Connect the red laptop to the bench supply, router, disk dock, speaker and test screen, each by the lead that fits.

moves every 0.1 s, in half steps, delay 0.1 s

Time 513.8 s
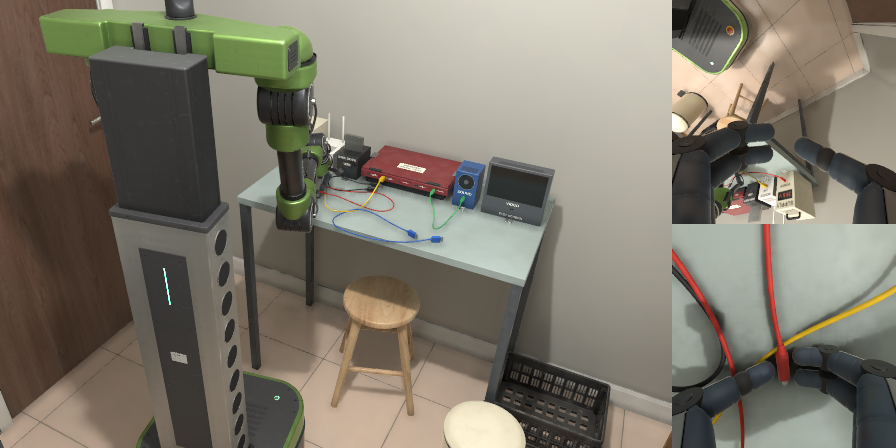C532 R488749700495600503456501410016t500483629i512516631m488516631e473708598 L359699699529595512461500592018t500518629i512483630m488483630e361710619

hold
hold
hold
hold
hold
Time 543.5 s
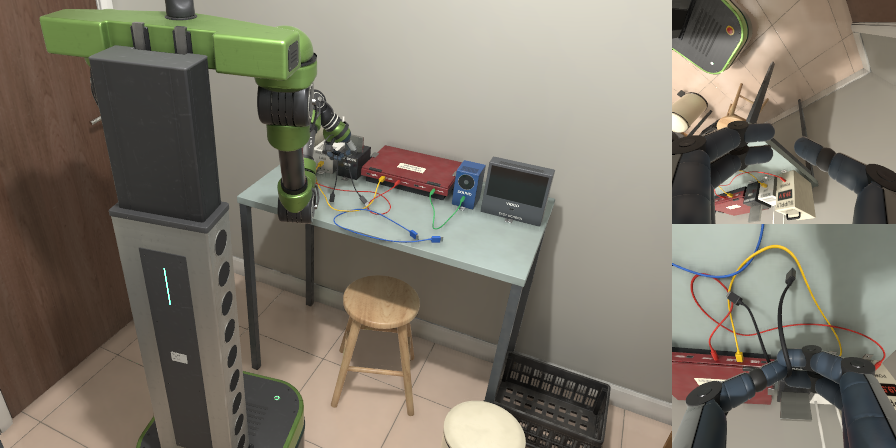C532 R505708690513594533404504526000t500495630i512503631m488507632e474706606 L359699699529595512461500592018t500518629i512483630m488483630e361710619

R545460483503500484500
R534472486504500487500
R520484492
R508494494501500496500
hold
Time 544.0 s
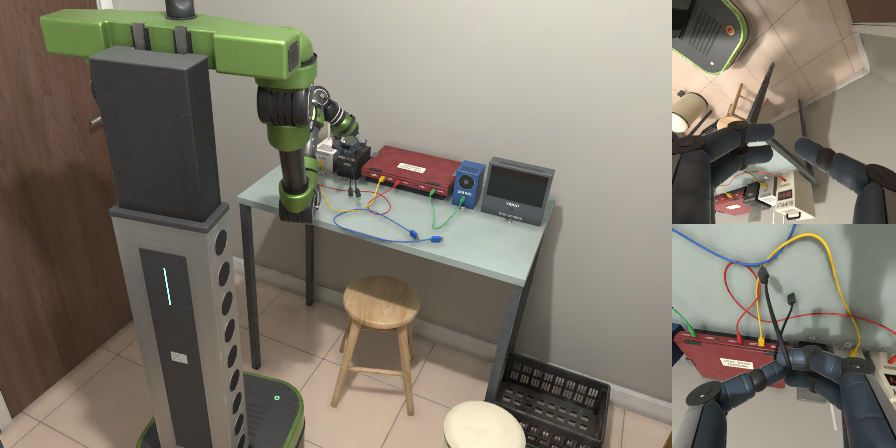C532 R513701688523591535405513527000t500495630i512503631m488507632e475706606 L359699699529595512461500592018t500518629i512483630m488483630e361710619

hold
hold
hold
hold
hold
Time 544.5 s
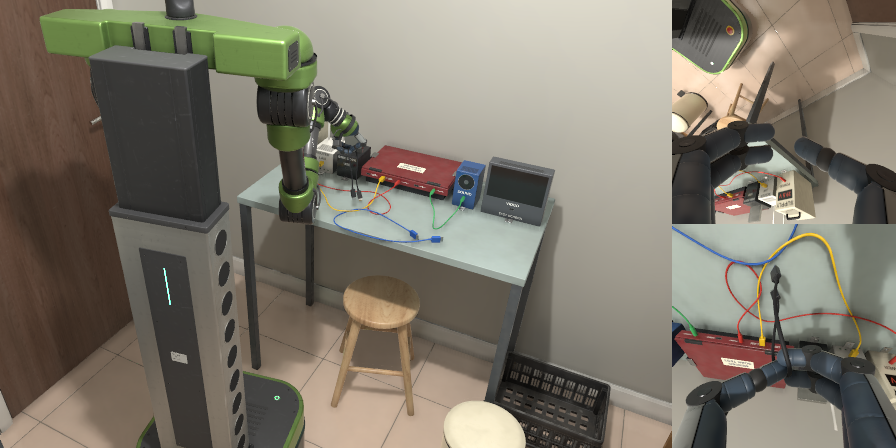C532 R514701688523591535405514527000t500495630i512503631m488507632e475706605 L359699699529595512461500592018t500518629i512483630m488483630e361710619

hold
hold
hold
hold
R501498498
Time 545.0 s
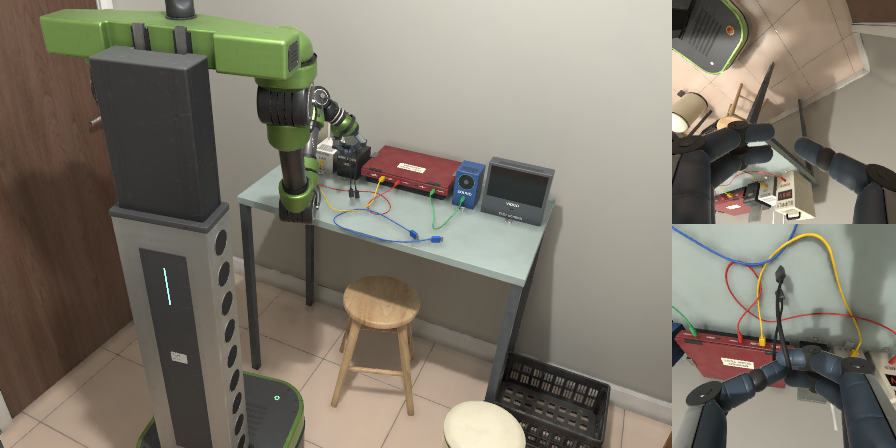C532 R514701688523591535405514527000t500495630i512503631m488507632e475706605 L359699699529595512461500592018t500518629i512483630m488483630e361710619

hold
hold
hold
hold
hold
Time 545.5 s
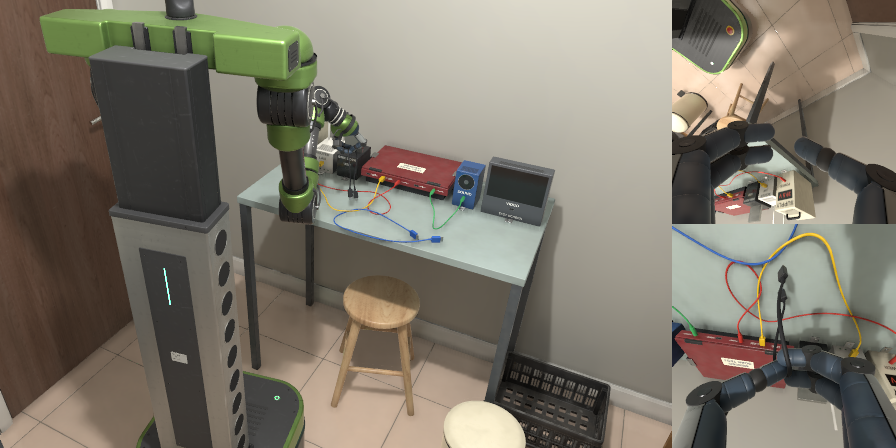C532 R514701688523591535405514527000t500495630i512503631m488507632e475706606 L359699699529595512461500592018t500518629i512483630m488483630e361710619

hold
hold
hold
hold
R504498501
R506498506
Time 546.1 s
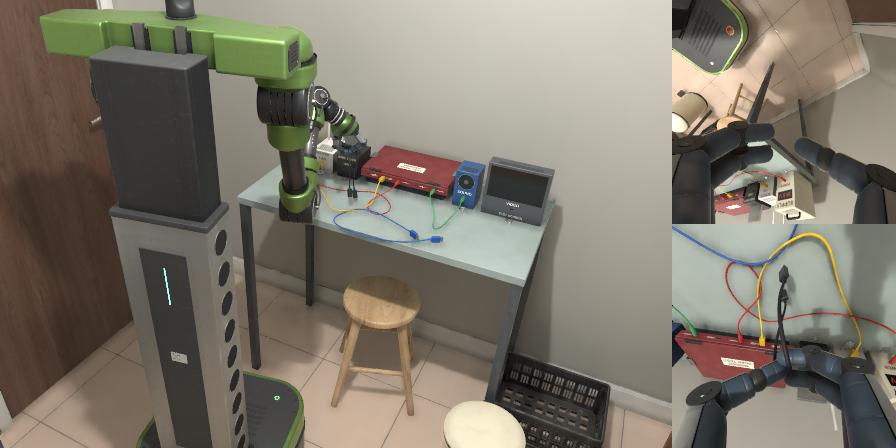C532 R514701688523591535405514527000t500495630i512503631m488507632e475706606 L359699699529595512461500592018t500518629i512483630m488483630e361710619

R511500512
R514500515
R514500515
R515500513
R513498513
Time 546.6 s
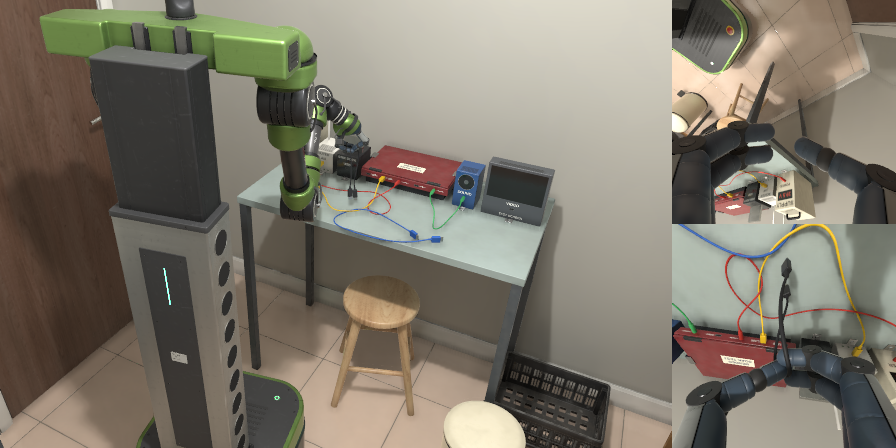C532 R516701691523591535405514527000t500495630i512503631m488507632e476705608 L359699699529595512461500592018t500518629i512483630m488483630e361710619

R511500512
R498516512499500502500
R486532512
R473544512497502503500
R467546512496502505500
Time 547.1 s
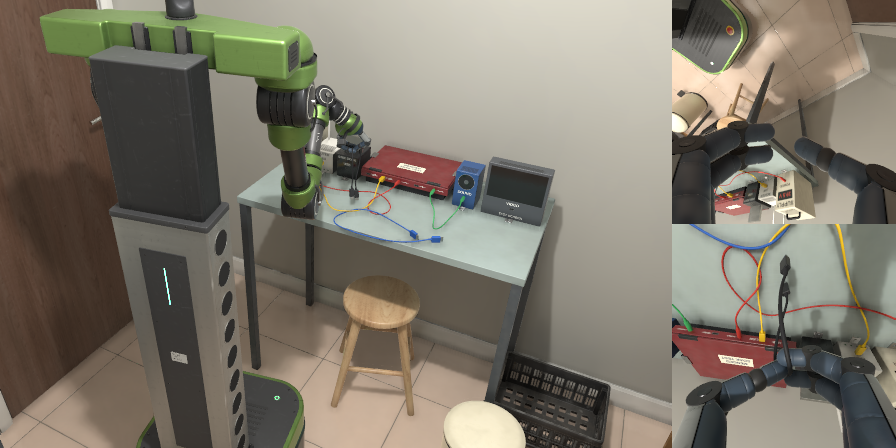C532 R517703694523591535405513527000t500495630i512503631m488507632e476704609 L359699699529595512461500592018t500518629i512483630m488483630e361710619

R462544513496500505500
R460540514498500506500
R457538515496500505500
R455536517496500505500
R455536517496500505500
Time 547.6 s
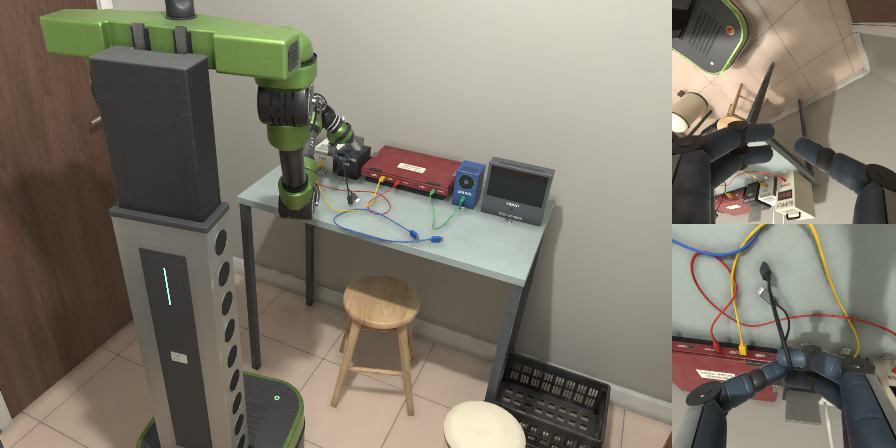C532 R509713697520593532404511527000t500495630i512503631m488507632e474705609 L359699699529595512461500592018t500518629i512483630m488483630e361710619

R455536517498500508500
R455536515498502508500
R456536513496502505500
R456538513496502505500
R456538513496500505500
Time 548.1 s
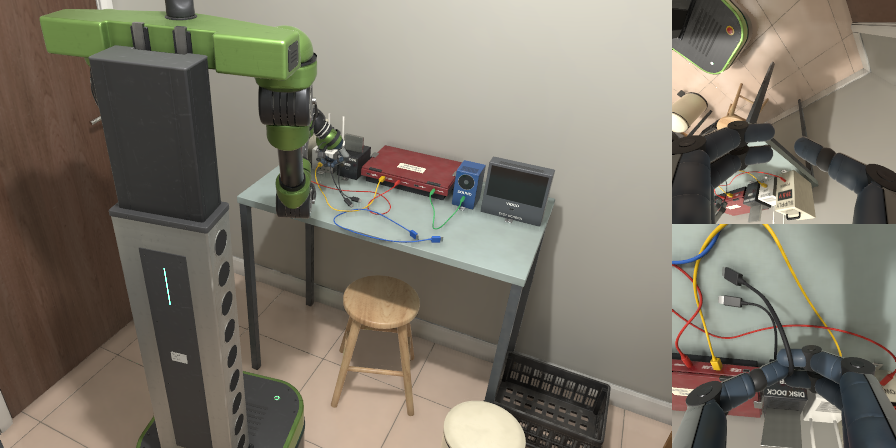C532 R500720701516594530404508528000t500495630i512503631m488507632e471704610 L359699699529595512461500592018t500518629i512483630m488483630e361710619

R456540513498500506500
R456540511498500506500
R459542510496500505500
R461542510496500507500
R461544510
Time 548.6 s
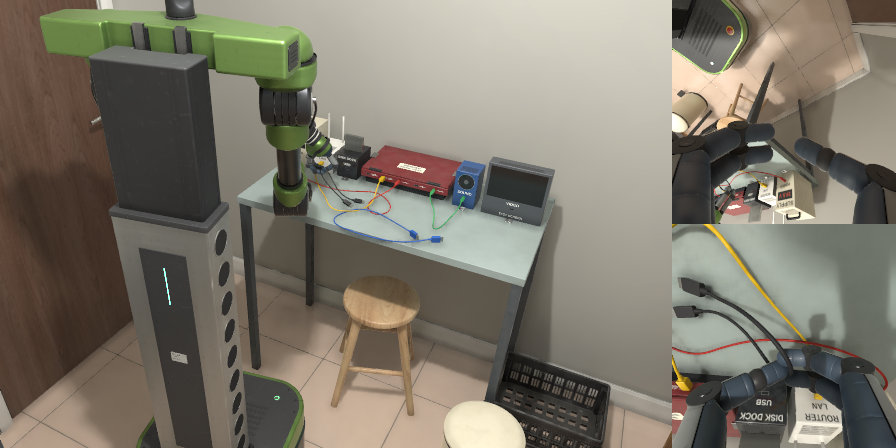C532 R489730704513595527404505528000t500495630i512503631m488507632e469704611 L359699699529595512461500592018t500518629i512483630m488483630e361710619

R463544511498502506500
R463546509498502506500
R464546507498500508500
R468546506496500505500
R471540505496500505500
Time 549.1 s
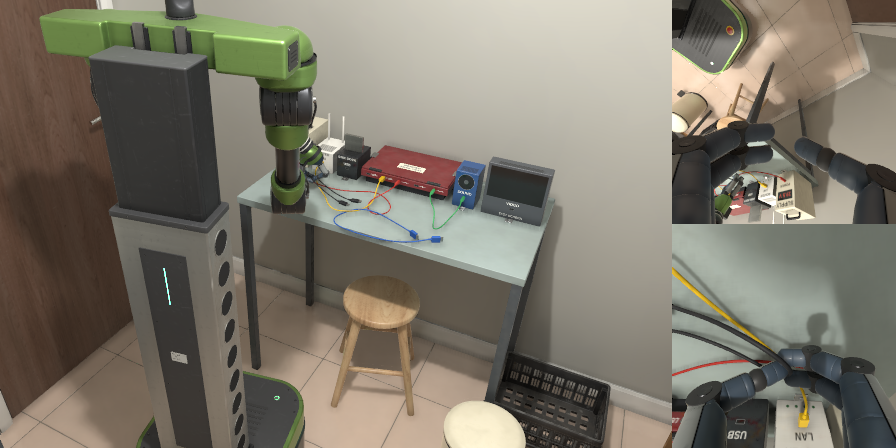C532 R481740706509597524404502529000t500495630i512503631m488507632e467703613 L359699699529595512461500592018t500518629i512483630m488483630e361710619

R480526504
hold
hold
R501500498
hold
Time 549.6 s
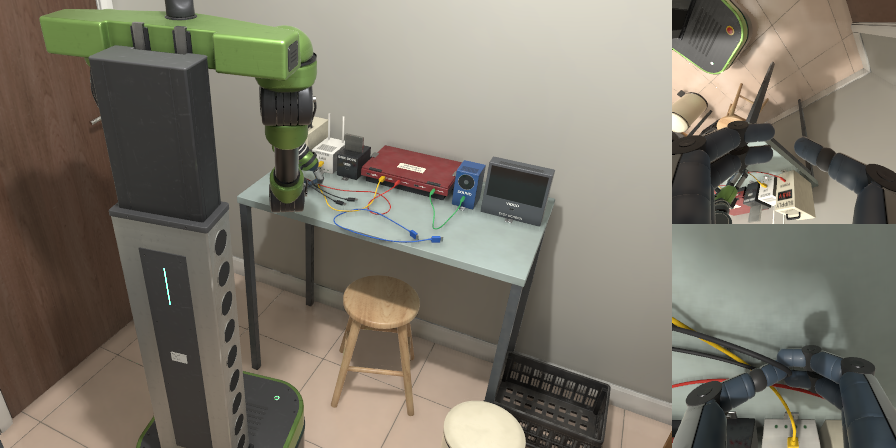C532 R477745707507597523404500529000t500495630i512503631m488507632e466702615 L359699699529595512461500592018t500518629i512483630m488483630e361710619

hold
Rt500504496i500499498m500496497
Rt500492499i500509500m500506499
Rt500484499i500517500m500517499
Rt500480500i500520500m500520500
Rt500482500i500518500m500516500
hold
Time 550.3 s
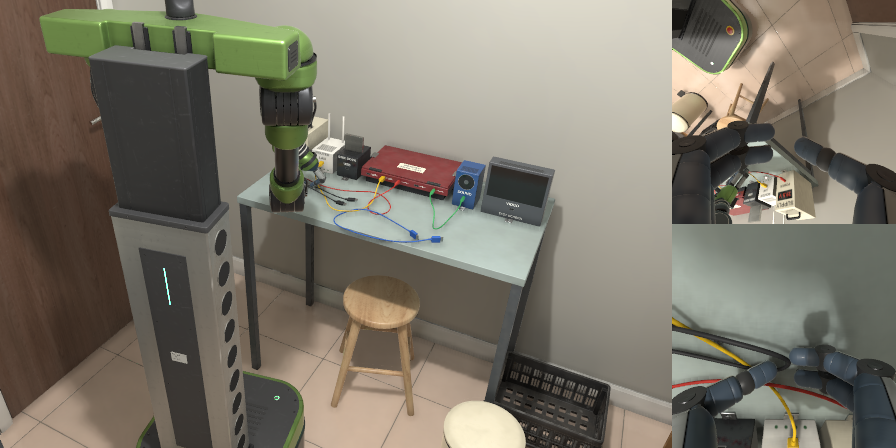C532 R477746707507597523404500529019t500482629i512517630m488520630e466702614 L359699699529595512461500592018t500518629i512483630m488483630e361710619

hold
hold
hold
hold
R501490498 L509524505498506508500t500505500i500495500m500495500
R501478498502500501500 L517550512494510517500
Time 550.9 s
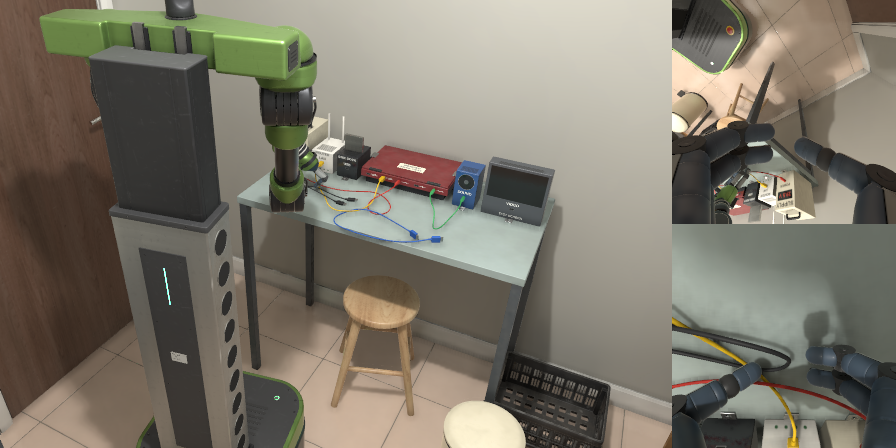C532 R477746707507597523404500529040t500471629i512528630m488528631e466702614 L359699699529595512461500592018t500518629i512483630m488483630e361710619

R499456496508500501500 L527582521491516528500
R499434491515500499500 L534596526489520534500
R498406487524496497500 L534598526489522534500
R499384483529490495500t500504500i500496500m500496500 L529586520492518531500
R509378473518480495500t500511500i500489500m500489500 L519556513496512520500
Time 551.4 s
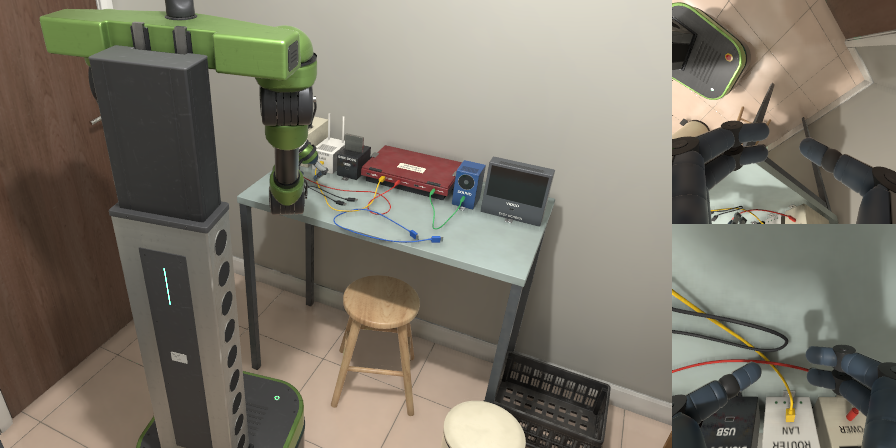C532 R477735707507595530404499528040t500471629i512528630m488528630e466703612 L364715704511599503471500596028t500523629i512478631m488478631e364710615

R525384462506472496500t500502500i500499500m500498500 L509528503499506510500
R552410443491466497500t500501500i500498500m500498500
R577438426484462497500t500500501m500499500
R593460415482462498500t500504499i500497499m500497499
R599470410484462499500t500503500i500497500m500497500
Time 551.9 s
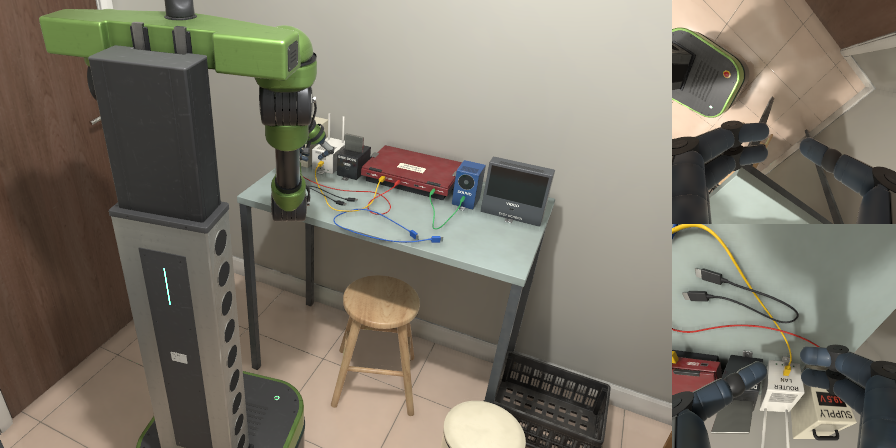C532 R484714698503594535400500508029t500476629i512523630m488522631e469706606 L366723705502600500477500597028t500523629i512478631m488478631e365710614

R600472409489462501500t500505500i500495500m500496500
R600472409496460499500t500501500i500499500m500499500
R600472407500460500500t500503498i500498499m500498499
R598472406503462499500t500501500i500499500m500499500 L500498500
R598472406503462499500t500503500i500498500m500498500
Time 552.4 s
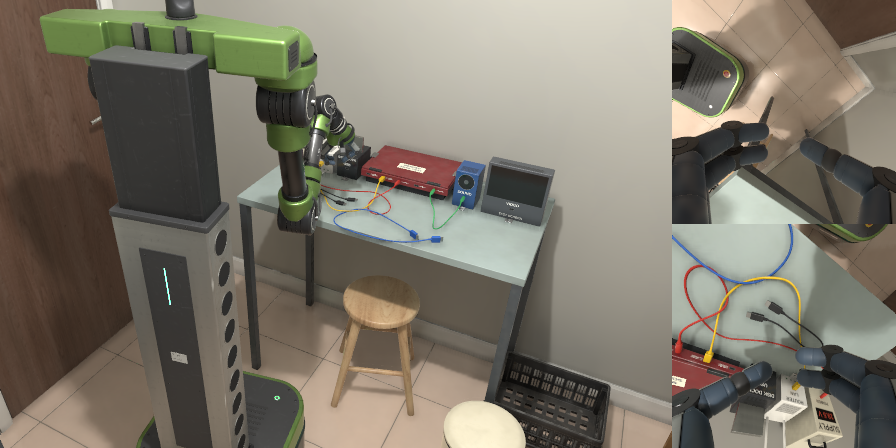C532 R505708679494596528402499479021t500481629i512519630m488519630e476709595 L366722705503600500477500597028t500523629i512478631m488478631e365711614

R598472408503462499500t500504499i500497499m500497499
R600472409502462501500t500500501i500500501m500499500
R597474410502462501500i500500501m500500501
R588476417502466501500
R575478432503472499500
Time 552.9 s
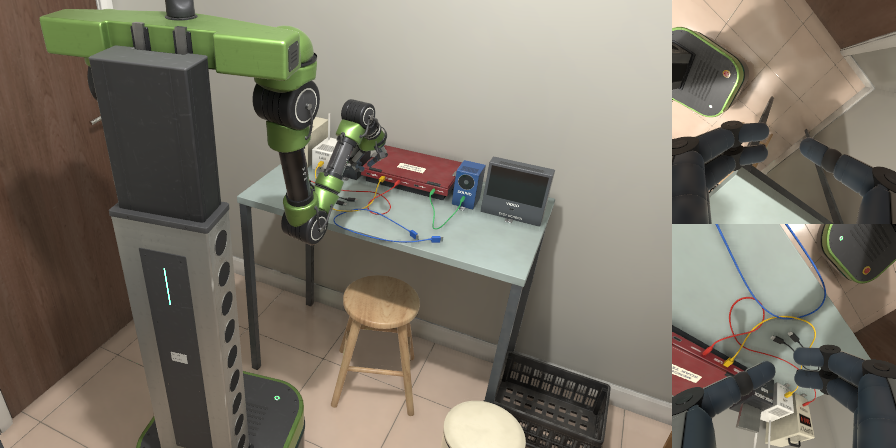C532 R526702660485595526412499453017t500483629i512517630m488517630e481709588 L366722706503600500476500597028t500523629i512478631m488478631e365710614

R549484455503482499500
hold
hold
hold
hold
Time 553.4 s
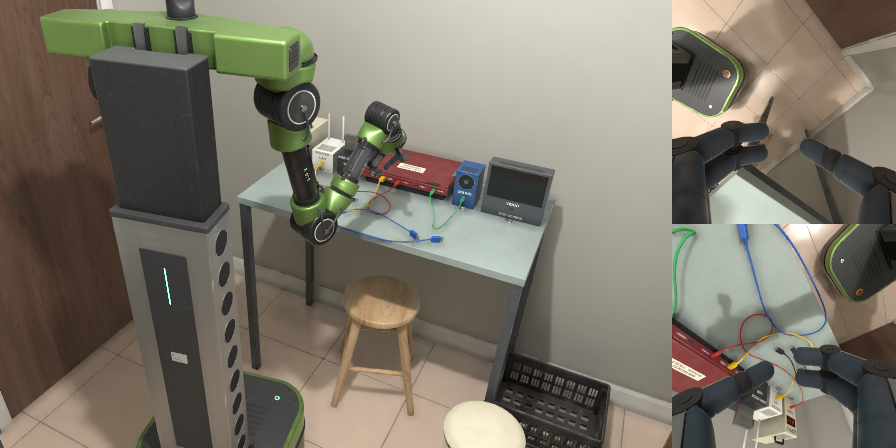C532 R536699651482595526419500441018t500482630i512517631m488517631e486709588 L366722706502600501476500597028t500523629i512478631m488478631e365710614

hold
hold
R498500499 L497498497
R496500499
hold
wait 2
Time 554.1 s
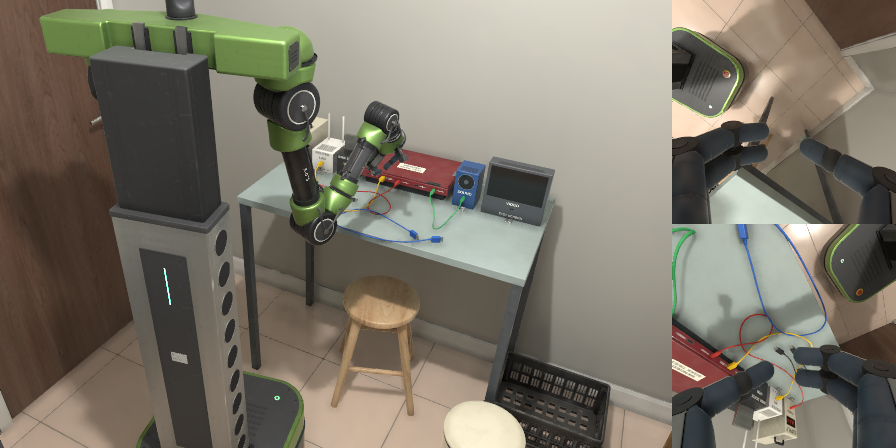C532 R535699651482595525419500441018t500482630i512517631m488517631e486709588 L366722705502600501476500597028t500523629i512478631m488478631e365710614

B500499499
B501495493
B502488481
B503479468
B503471455
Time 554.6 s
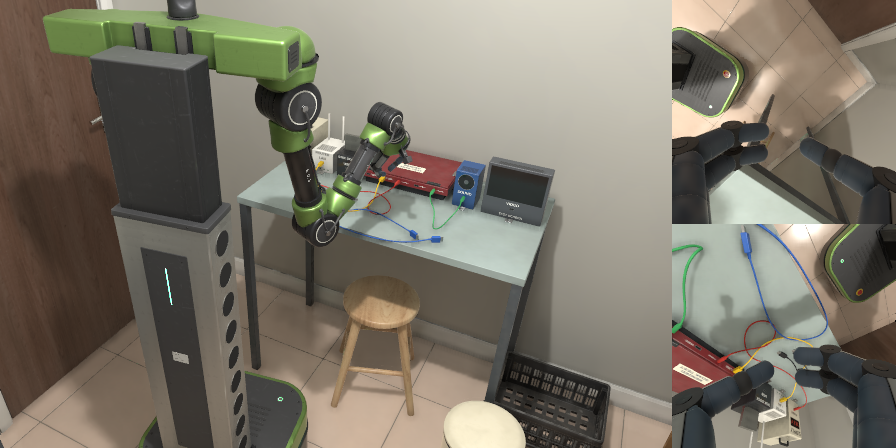C532 R541699646483595526417501445018t500482630i512517631m488517631e489709586 L374723707503600500480500598028t500523629i512478631m488478631e368710615

B504463444
B504458436
B504454430
B504452426
B504451424
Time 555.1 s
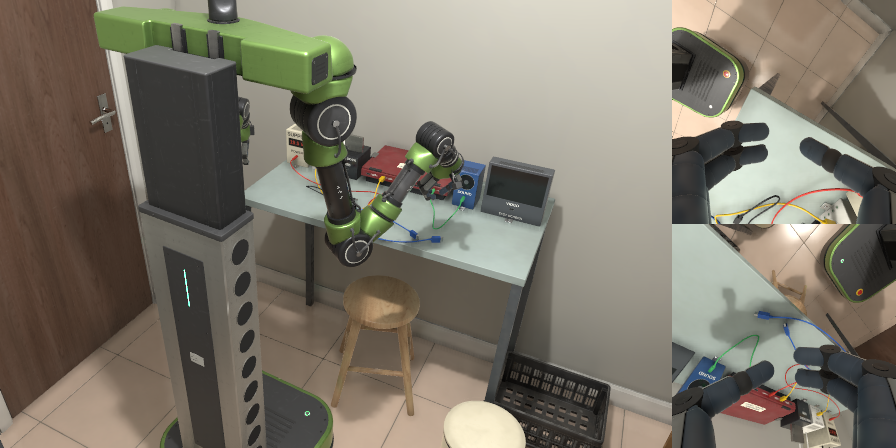C532 R577699609489595529406500465018t500482630i512517631m488517631e510709565 L428722707503600500503500600028t500523629i512478631m488478631e398710619

B504452426
B504455431
B504459438
B504465446
B503473457
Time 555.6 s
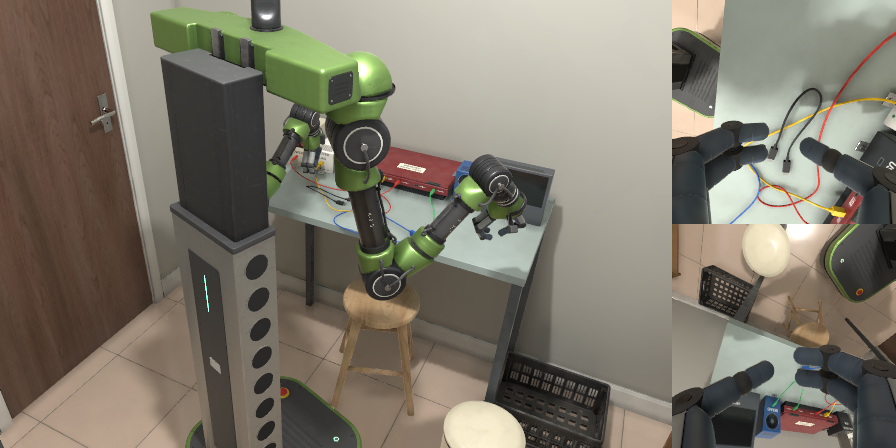C532 R605700560497595531400500490018t500482630i512517631m488517631e529709533 L486722692502600499529500596028t500523629i512478631m488478631e436710614

B502481470
B501490484
hold
hold
hold
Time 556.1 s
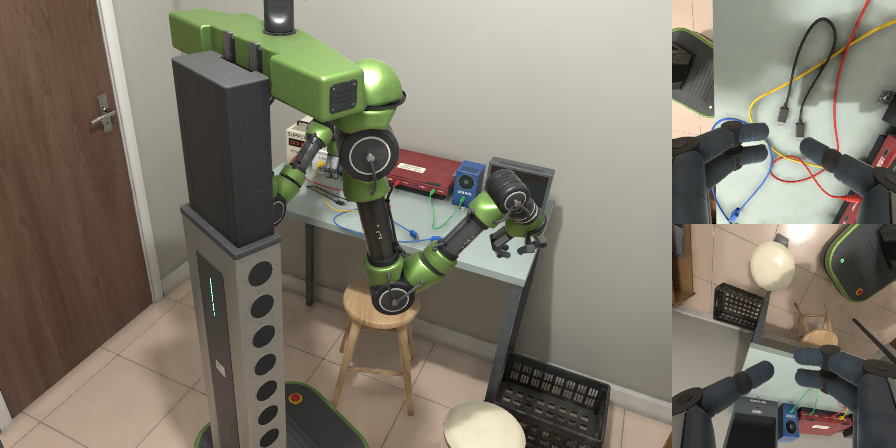C532 R610699544499595531400500498018t500482630i512517631m488517631e534709520 L502722685502600499536500593028t500523629i512478631m488478631e449710611

hold
hold
hold
hold
hold
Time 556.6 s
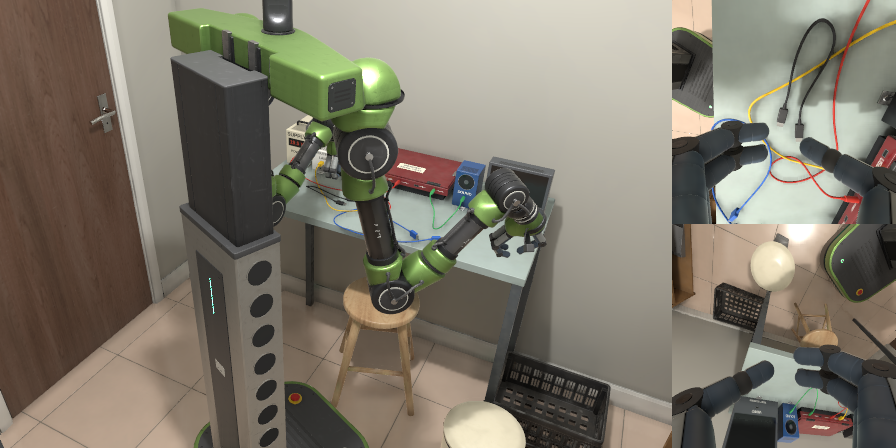C532 R610699544499595531400500498018t500482630i512517631m488517631e534709521 L502722685502600499536500593028t500523629i512478631m488478631e449710611

hold
L501518498
L506538496500502500500
L510560495
L512568496
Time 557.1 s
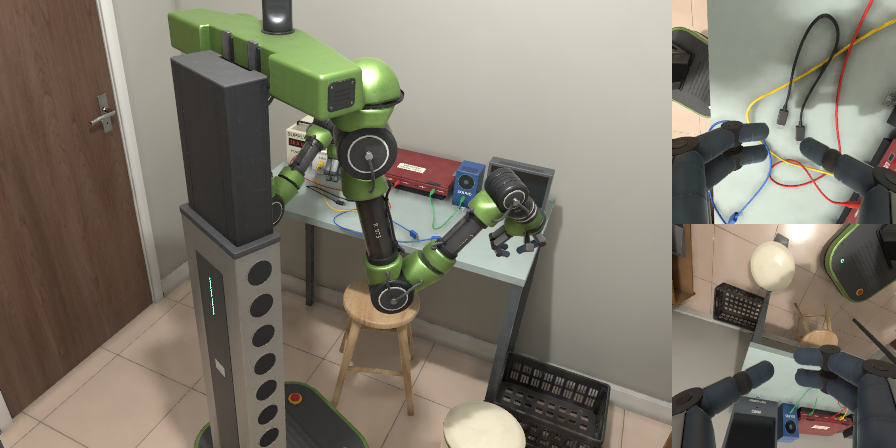C532 R610699544500595531400500498018t500482630i512517631m488517631e534709521 L502725685502600499536500593028t500523629i512478631m488478631e448711610

L512564496501502498500
L509552497
L505532497
hold
hold
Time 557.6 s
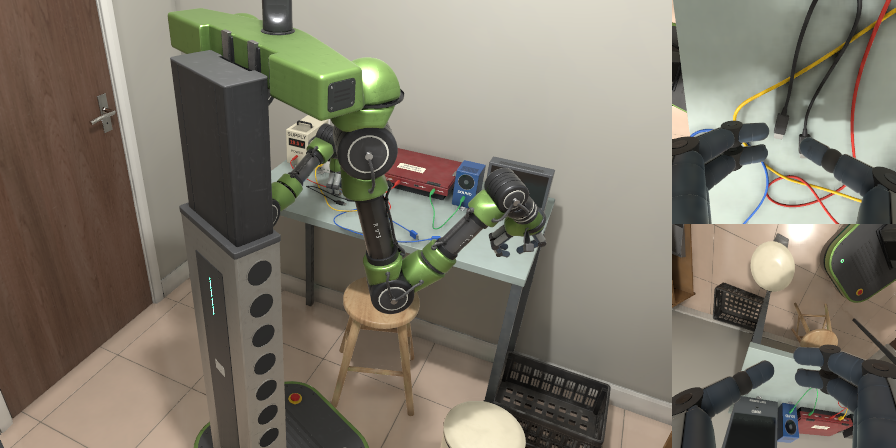C532 R610699544500595531400500498018t500482630i512517631m488517631e534709521 L505737685503600499537500593028t500523629i512478631m488478631e445711606

hold
hold
L499516497500506500500t500499500i500501500m500501500
L497532497500512500500t500496498i500503499m500503499
L495546496499514502500t500498500i500501500m500501500
L495548496500514500500t500495498i500504499m500504499
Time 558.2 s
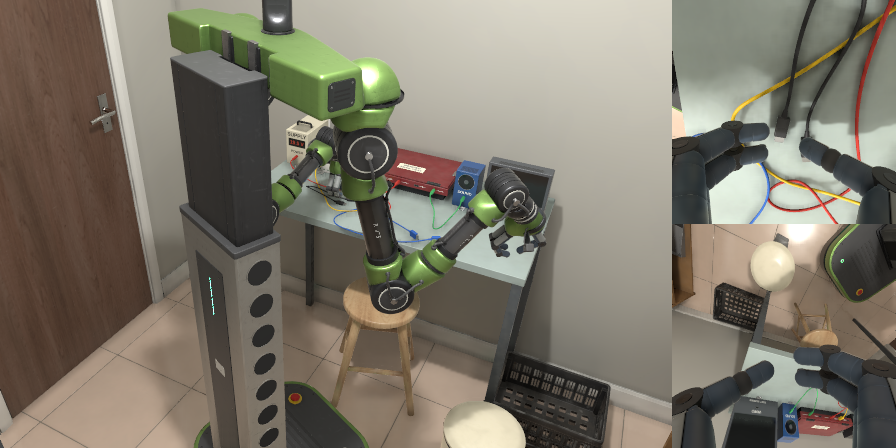C532 R610699544500595531400500498018t500482630i512517631m488517631e534709521 L505740684503600499540500592026t500522629i512479630m488479630e444711605

L497546497500510500500t500501501i500500501m500500501
L497538497
L498528499
L498518499i500499500m500499500
hold
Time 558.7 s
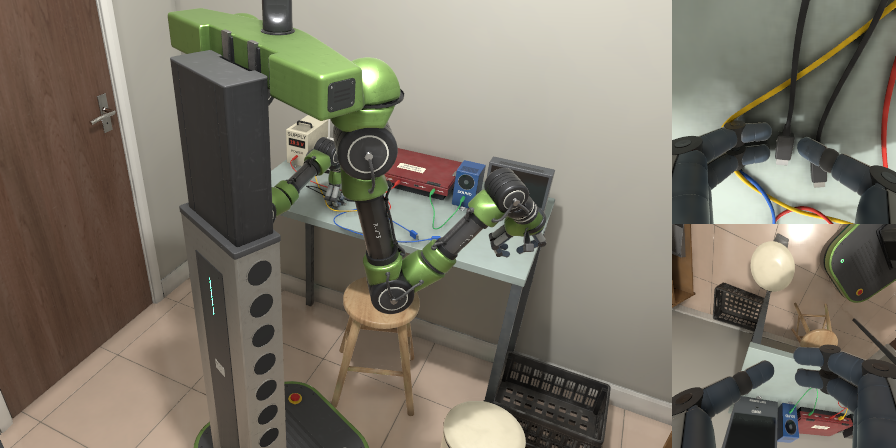C532 R610699544500595531400500498018t500482630i512517631m488517631e534709521 L504749684502600498546500589023t500521629i512480631m488480631e443711603

hold
Lt500497501i500505500m500505500
hold
Lm500505500
Lt500497501i500505500m500505500
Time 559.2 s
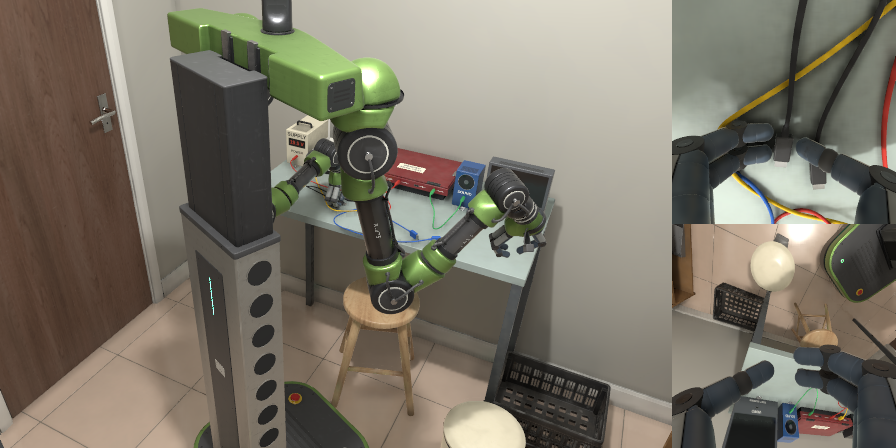C532 R610699544500595531400500498018t500482630i512517631m488517631e534709521 L504749684502600499546499589019t500519628i512483630m488483631e442711603

Lt500497502m500505500
Li500504501m500505500
Lt500502501i500505500m500500499
Lt500499499i500501499m500502498
Lt500495497i500503497m500504497
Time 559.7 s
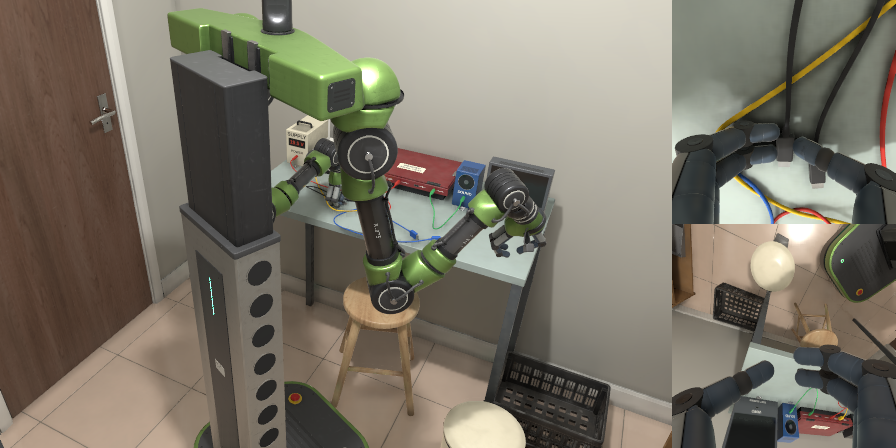C532 R610699544500595531400500498018t500482630i512517631m488517631e534709521 L504749684503600500546499589012t500517629i512488631m488487631e442711603

Lt500491496i500505497m500507497
L497504497m500507497
L497494497t500492497
L496486499
L496478499i500506497
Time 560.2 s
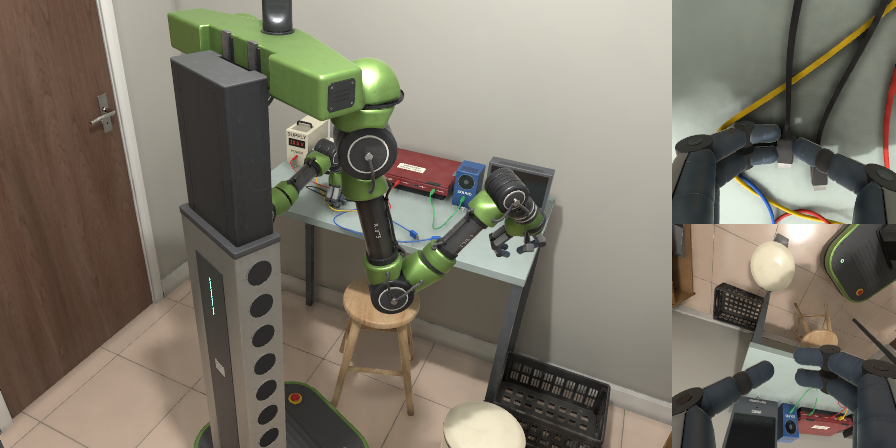C532 R610699544499595531400500498018t500482630i512517631m488517631e534709521 L504749684502600499546500589010t500516627i512488629m488488630e442711603

L498472499
L498470499
L500466500
L498466499
L498470499
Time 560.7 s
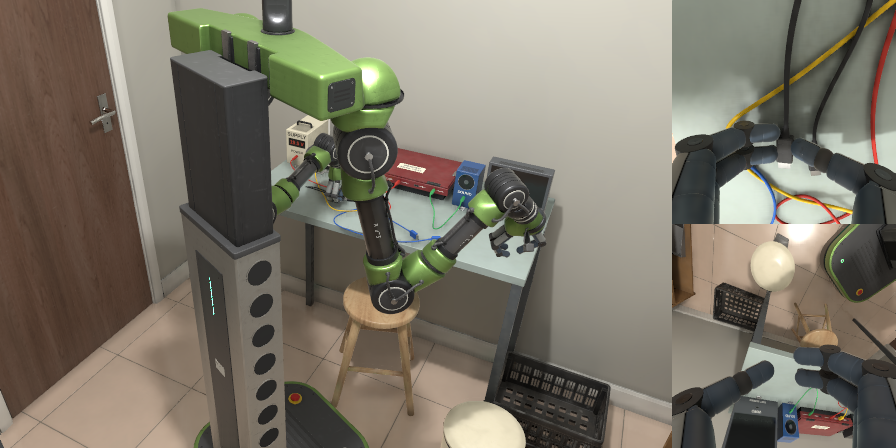C532 R610699544500595531400500498018t500482630i512517631m488517631e534709521 L504745684502600499546500589010t500515627i512488630m488488631e443711603

hold
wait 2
L498498499
hold
L497496501500498500500
L499486510500484500500
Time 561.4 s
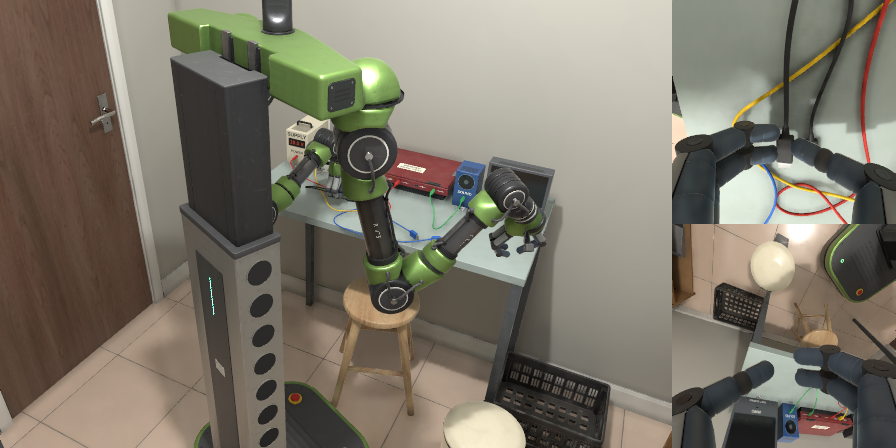C532 R610699544500595531400500498018t500482630i512517631m488517631e534709521 L504740684502600499546500589010t500515627i512488630m488488631e444711604

L499474521497466501500
L499464535497448501500
L499464548496436501500
L498472558496428501500
L498480565496426499500
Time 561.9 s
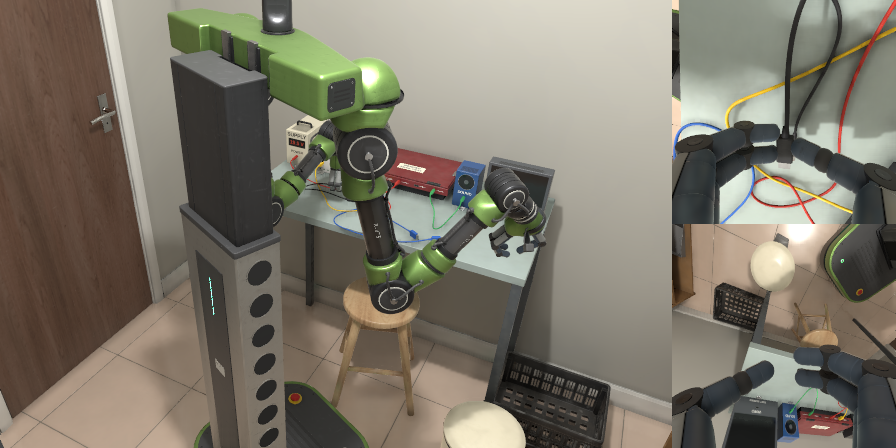C532 R610699544500595531400500498018t500482630i512517631m488517631e534709521 L504736689502600497522502598010t500515627i512488630m488488631e449711610

L496490568496426499500
L496494568496426499500
L498500569496426499500
L500504570496426499500
L503512566497426497500
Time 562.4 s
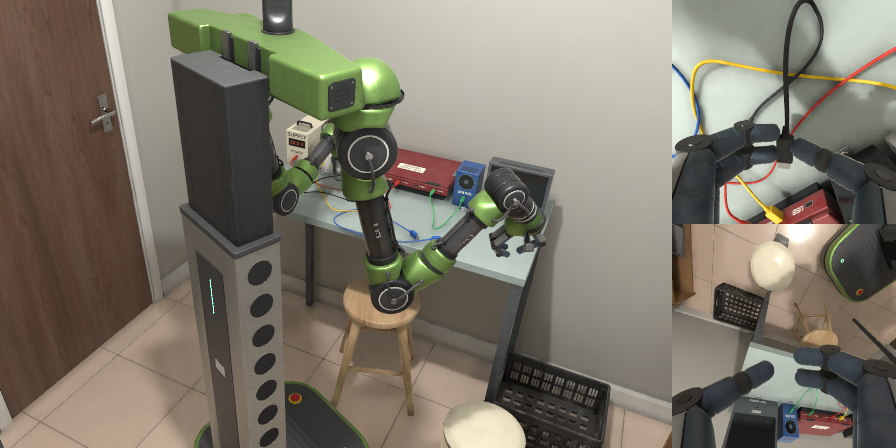C532 R610699544500595531400500498018t500482630i512517631m488517631e534709521 L504733703505600496467506594010t500515627i512488630m488488631e458707624

L507518563497426497500
L511528556499426497500
L515534551499430497500
L519528546499446497500
L519518540501466498500
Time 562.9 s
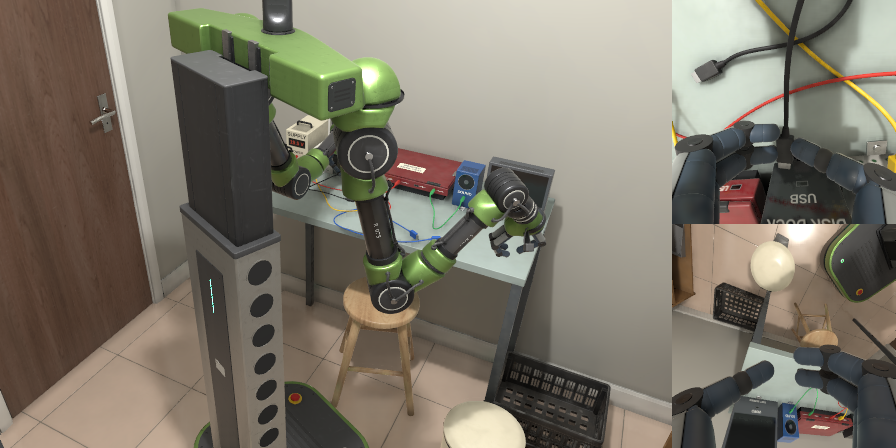C532 R610699544500595531400500498018t500482630i512517631m488517631e534709521 L506738717510600497423509564010t500515627i512488630m488488631e467701638

L512508527
L506502513500494500500
hold
hold
hold
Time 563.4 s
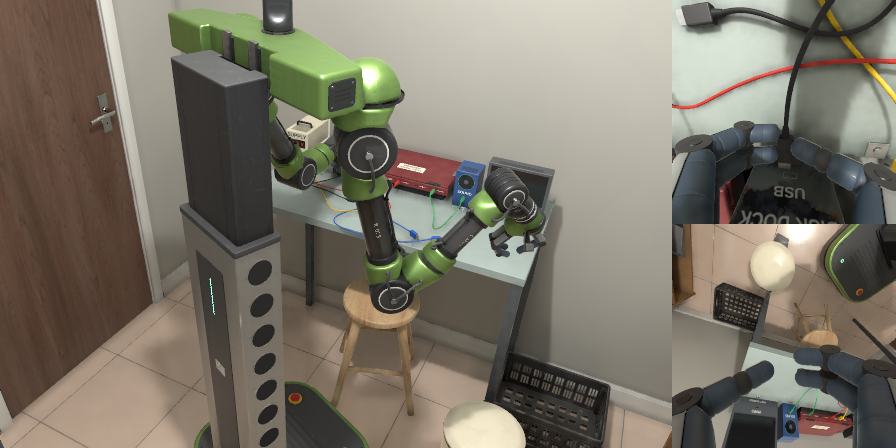C532 R610699545500595531400500498018t500482630i512517631m488517631e534709521 L509741722510599499415510551010t500515627i512488630m488488631e470697644

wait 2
L494498504501500498500
L491498510
L490498511
L495498509501500498500
L501498509
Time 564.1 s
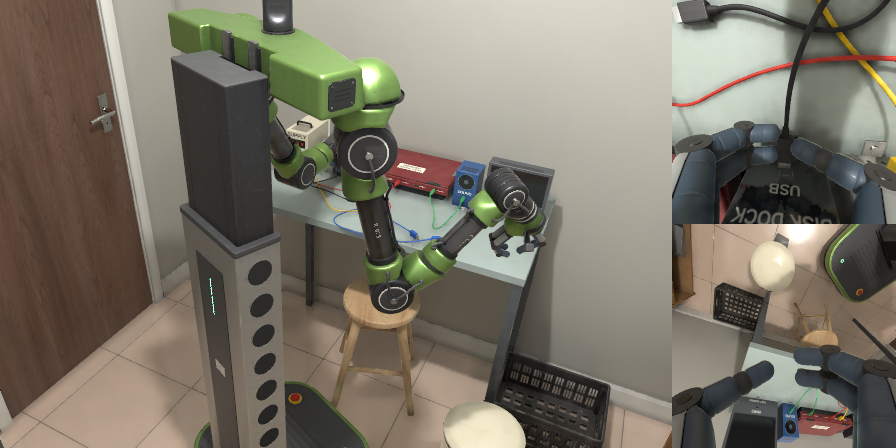C532 R610699544500595531400500498018t500482630i512517631m488517631e534709521 L508741724511599499415510551010t500515627i512488630m488488631e470697644

L504498508
L504498508
L504498508
L504498508
L503498509
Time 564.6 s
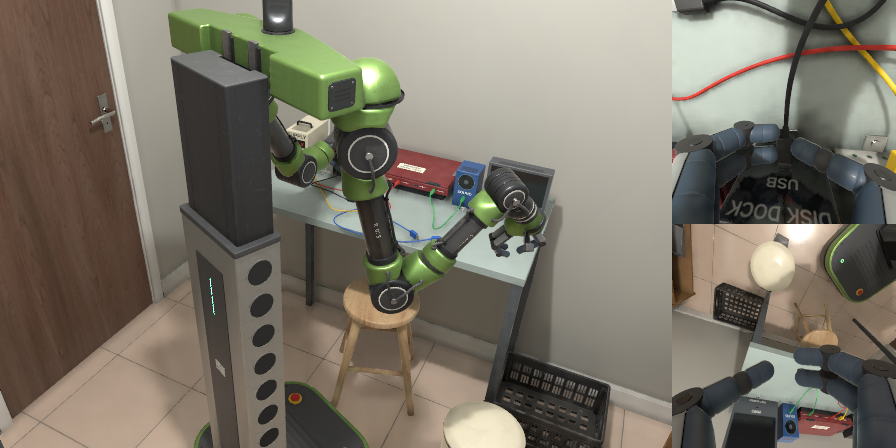C532 R610699544500595531400500498018t500482630i512517631m488517631e534709521 L509741725512599499415511551010t500515627i512488630m488488631e470696646

hold
hold
hold
Lt500491495i500509495m500509495
L502498507t500485491i500513493m500514492
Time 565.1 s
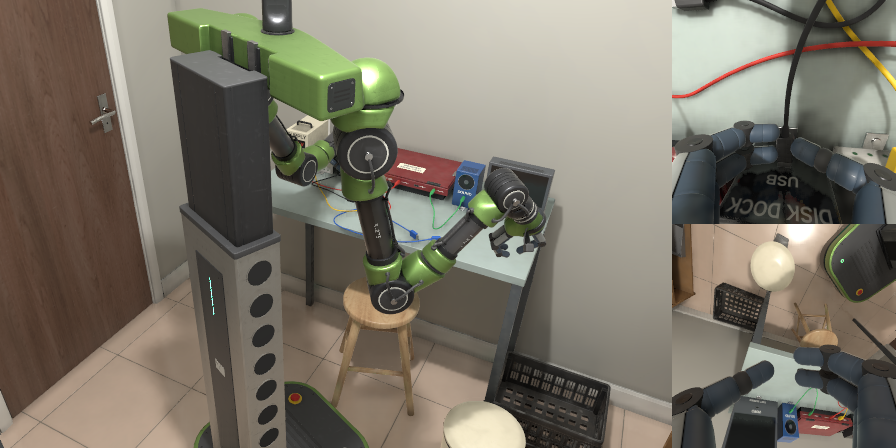C532 R610699544500595531400500498018t500482630i512517631m488517631e534709521 L509741726512599499415511551010t500515627i512488630m488488631e471696646

L504498512t500483489i500515491m500516491
L509498518m500516490
L511498523i500516490
L513498525t500484489
L511498525
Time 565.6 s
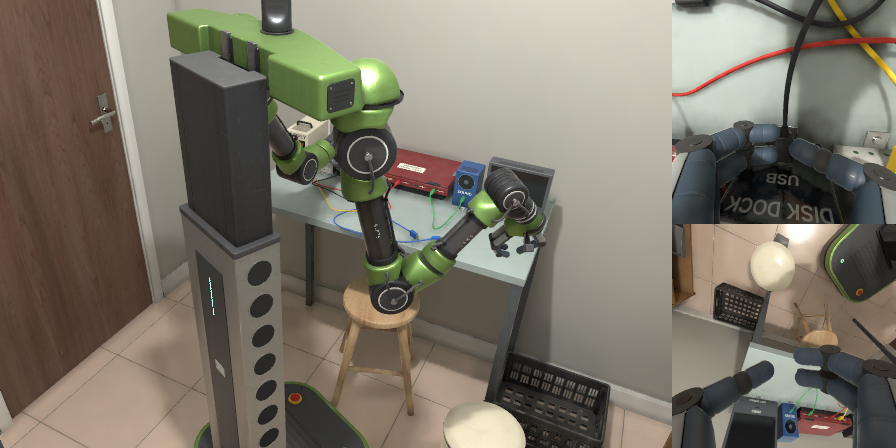C532 R610699544500595531400500498018t500482630i512517631m488517631e534709521 L509741727511599498415511551009t500514626i512487630m488488630e472695647

hold
L503498509
L498498499
L497498497
L496498492
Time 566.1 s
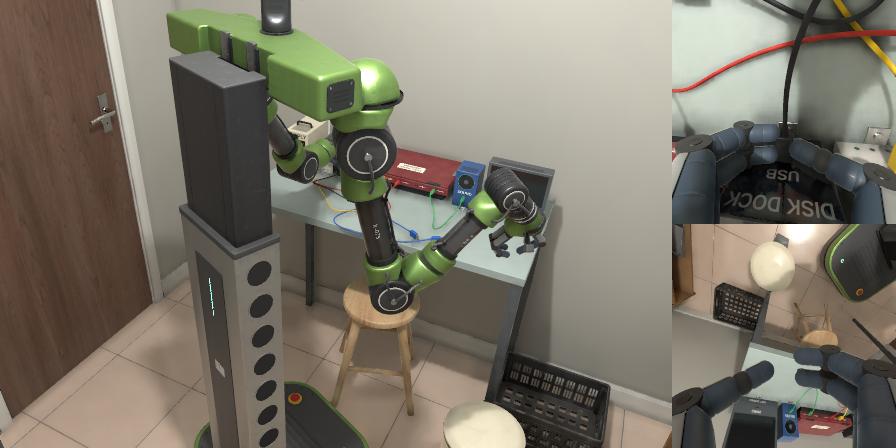C532 R610699544500595531400500498018t500482630i512517631m488517631e534709521 L510741728512599499415511551008t500513626i512487630m488488630e472694648

hold
hold
L497498495
hold
hold
